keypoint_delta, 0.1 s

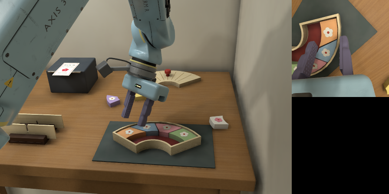R -59 350 576, -34 87 -34, -71 -1 71, 42. Camera 403, -2 47 88, 100 5 0

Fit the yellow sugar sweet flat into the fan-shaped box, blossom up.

R491498526541501496518501463
